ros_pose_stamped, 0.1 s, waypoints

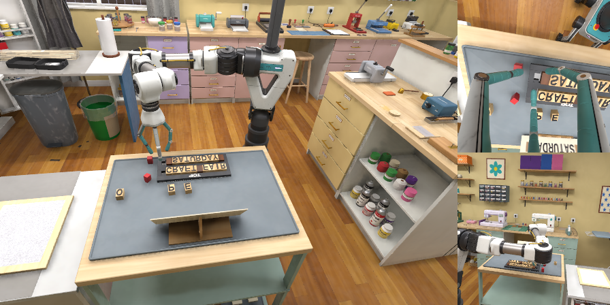R 465 -431 67, 1 3 -100, 11 99 3, 57, tips 0 -33 199, 31 18 199, -30 18 199. Base. Camera 1223 -127 721, -78 -2 -63, -8 99 6
pose: {position: {x: 0.4652, y: -0.4311, z: 0.0671}, orientation: {x: 0.057, y: 0.998, z: 0.015, w: 0.003}}
gripper: {position: 0.0569}
thumb: {thumb_x: 0.0000, thumb_y: -0.0331, thumb_z: 0.1991}
index: {index_x: 0.0315, index_y: 0.0181, index_z: 0.1993}
middle: {middle_x: -0.0304, middle_y: 0.0176, middle_z: 0.1992}
base: {forward: 0.0000, left: 0.0000, turn_left: 0.000}

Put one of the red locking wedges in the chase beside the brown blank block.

pose: {position: {x: 0.4628, y: -0.4513, z: 0.0671}, orientation: {x: 0.439, y: 0.899, z: 0.006, w: 0.001}}
gripper: {position: 0.0542}
thumb: {thumb_x: 0.0000, thumb_y: -0.0331, thumb_z: 0.1990}
index: {index_x: 0.0296, index_y: 0.0172, index_z: 0.1993}
middle: {middle_x: -0.0300, middle_y: 0.0175, middle_z: 0.1993}
base: {forward: 0.0006, left: -0.0004, turn_left: 0.000}
